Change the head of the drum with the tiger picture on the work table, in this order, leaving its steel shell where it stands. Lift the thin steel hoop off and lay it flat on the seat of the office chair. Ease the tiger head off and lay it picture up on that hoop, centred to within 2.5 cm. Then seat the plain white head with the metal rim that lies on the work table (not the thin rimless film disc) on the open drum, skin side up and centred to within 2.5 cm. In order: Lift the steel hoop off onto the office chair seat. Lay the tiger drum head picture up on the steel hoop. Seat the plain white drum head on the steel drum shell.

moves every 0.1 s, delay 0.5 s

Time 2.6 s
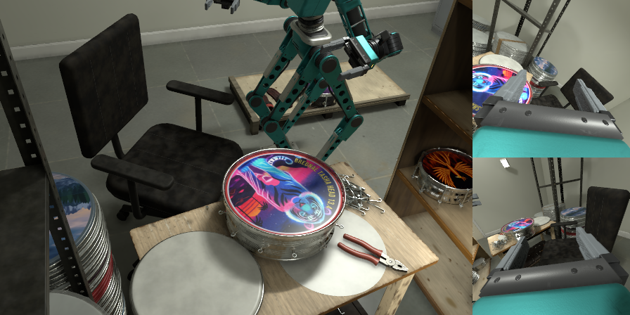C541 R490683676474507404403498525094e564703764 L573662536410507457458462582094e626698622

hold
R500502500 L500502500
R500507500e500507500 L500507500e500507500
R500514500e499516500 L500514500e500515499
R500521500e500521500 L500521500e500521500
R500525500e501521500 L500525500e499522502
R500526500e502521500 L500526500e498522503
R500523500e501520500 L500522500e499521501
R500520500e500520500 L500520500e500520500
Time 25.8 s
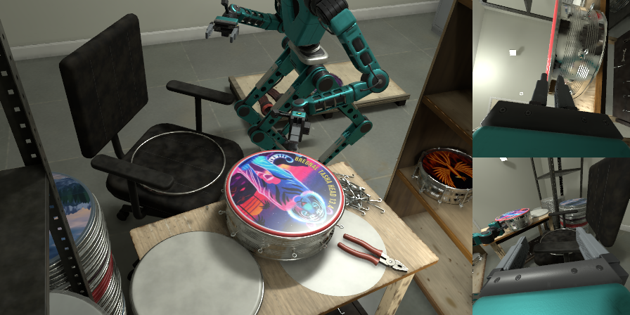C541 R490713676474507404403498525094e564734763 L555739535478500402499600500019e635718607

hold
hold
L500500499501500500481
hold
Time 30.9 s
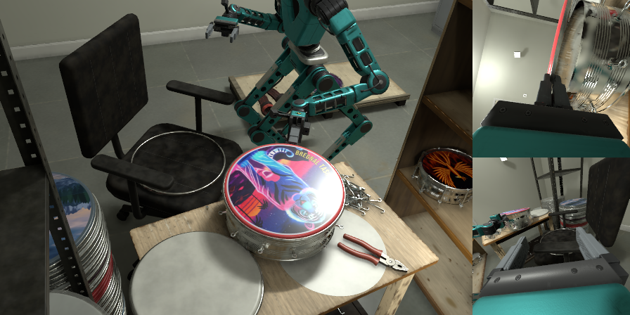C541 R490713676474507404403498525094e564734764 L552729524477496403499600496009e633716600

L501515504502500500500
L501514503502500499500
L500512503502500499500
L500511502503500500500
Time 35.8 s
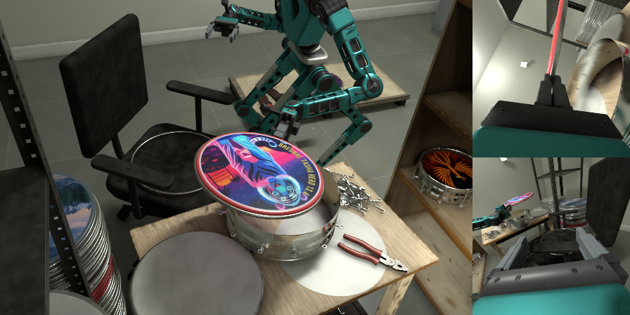C541 R490713676474507404403498525094e564734763 L534713510463483409481598489008e621714587

L478486468505507502500
L480488466507507501500
L483490463510505501500
L487493463512504500500
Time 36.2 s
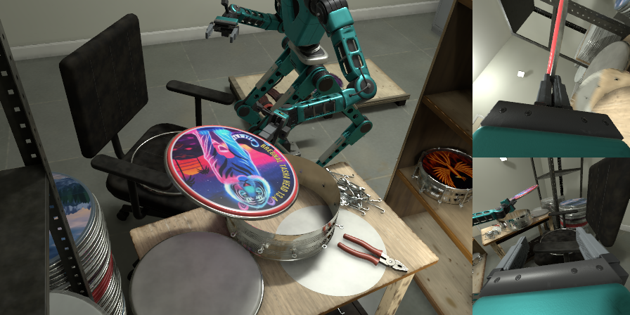C541 R490713676474507404403498526094e564734763 L521705499452479415472596493008e612710577

L493495464512502500500
L498497466513500500500
L501499470513499501500
L504499473512499501500
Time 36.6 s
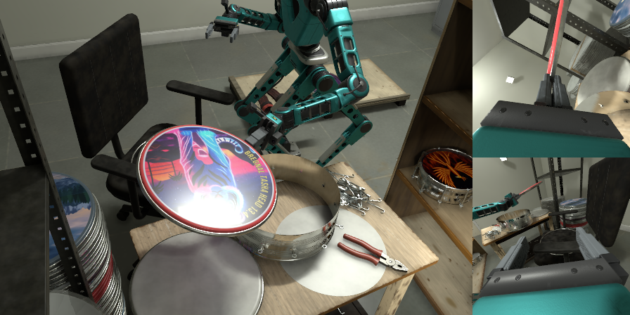C541 R490713676474507404403498526094e564734763 L513699486444485419469595503008e605705571

L502501482509499500500
L502500489506499500500
L504501492504498500500
L504501492504498501500
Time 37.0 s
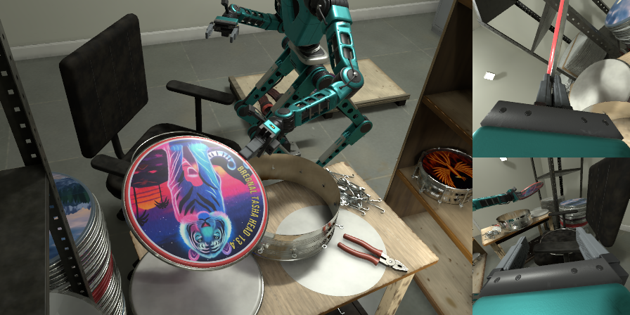C541 R490713676474507404403498526094e564734764 L509697469441500419469592523008e596693563

L503501493505499501500
L505501492504499501500
L507501492504498500500
L505503493505498500500
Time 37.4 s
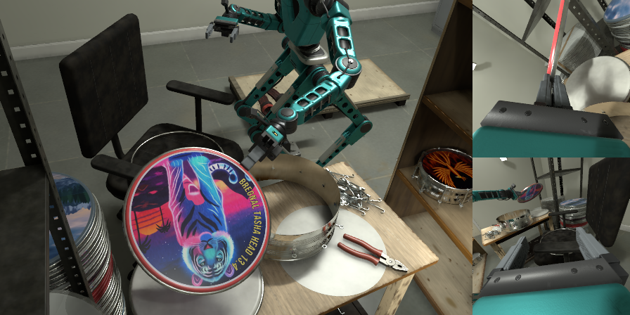C541 R490713676474507404403498526094e564734763 L511698461442512419468588536008e592681559

L507500492505497501500
L506501493504497501500
L507502493505497500500
L511503491508496500500
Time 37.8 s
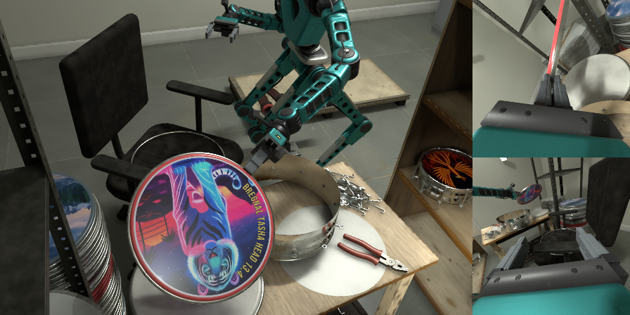C541 R490713676474507404403498526094e564734763 L513698457444517419466585541008e590673557

L515503490510495501500
L516505490510494502500
L516506492510494502500
L513505494508495501500
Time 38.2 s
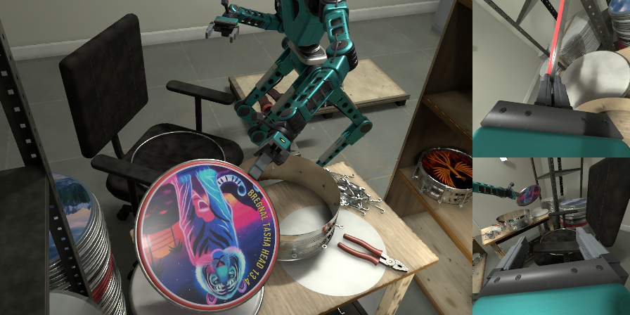C541 R490713676474507404403498526094e564734763 L516699454447523418464581546008e586666557

L509503496505496501500
L505502498
hold
hold
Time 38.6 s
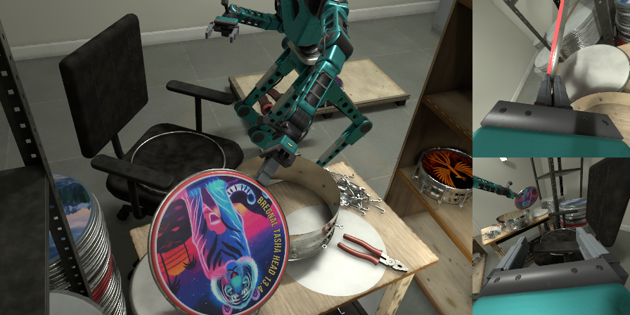C541 R490713676474507404403498526094e564734763 L522701450452535419459573555008e580661557

L500507500
L500515500499499500500
L501519500498499500500
L499518501498499500500
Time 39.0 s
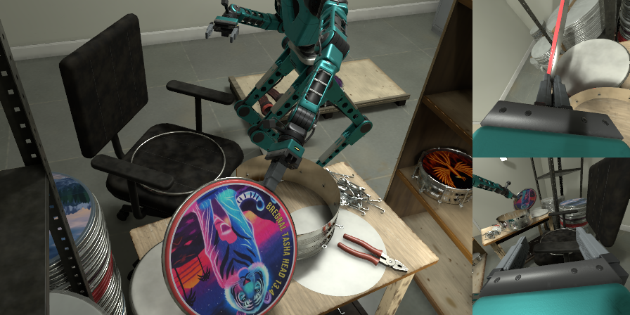C541 R490713676474507404403498525094e564734764 L526703448456542420455567559008e578661557

L500514500
L499511501
L499507503
L495503505500502500500
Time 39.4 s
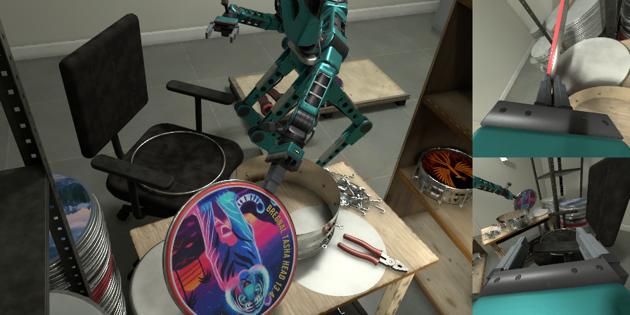C541 R490713676474507404403498525094e564734764 L526707448457541420455567558008e577665558

L493498507502504499500e505495498
L492496508503505497500e506494497
L489494508503505498500
L489495507502505499500
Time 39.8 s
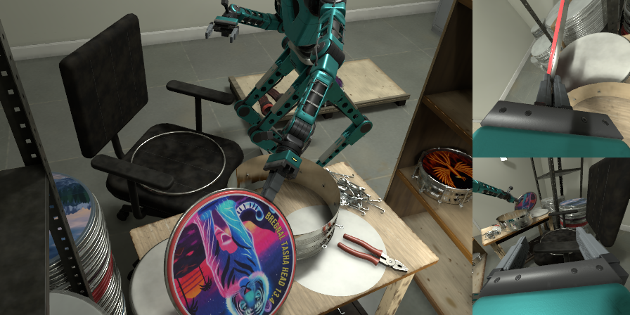C541 R490713676474507404403498525094e564734763 L526713448458540419455568557008e576669558

L493497505
hold
L500500499499500500500
hold
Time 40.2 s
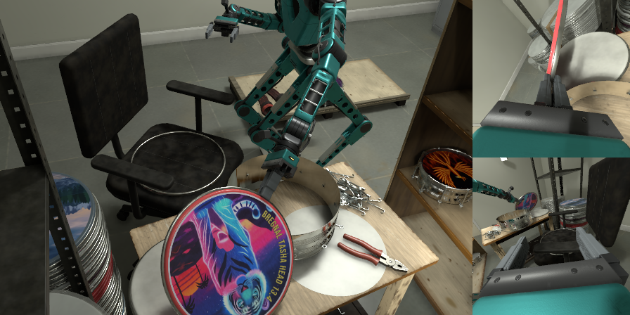C541 R490713676474507404403498525094e564734763 L523713451456543421459568560008e577667558

L500499500
hold
hold
L497501500499501499500
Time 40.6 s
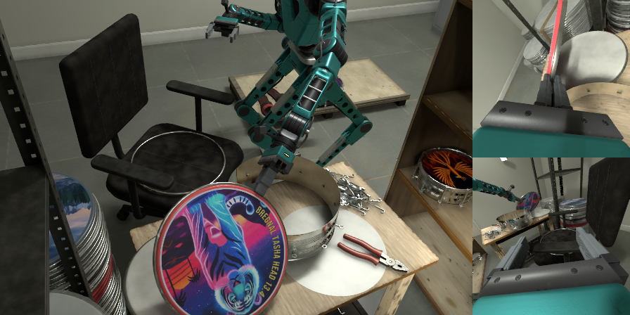C541 R490713676474507404403498525094e564734763 L520712453453545424463567564008e578667558

L493503501498502497500
L491504503498502497500
L491504504499502497500
L491502505499502498500
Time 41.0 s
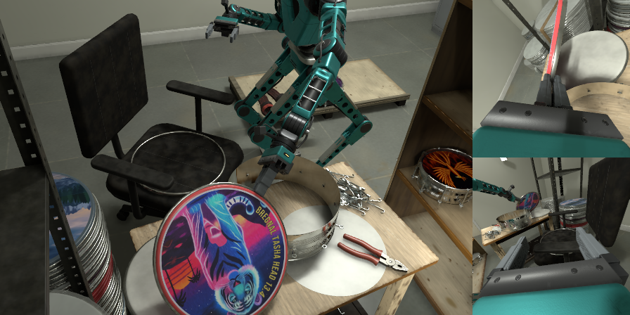C541 R490713676474507404403498525094e564734763 L520712453453545424463568564008e577667558

L490502506500503498500
L491501506500503499500
L492502506500503499500
L492502506500502499500
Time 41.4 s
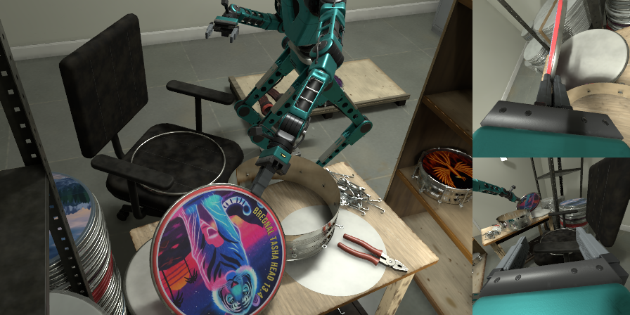C541 R490713676474507404403498525094e564734763 L517713453453545424467570563008e574669558

L491501506500502500500
L491500506500502500500
L492500505500502500500
hold
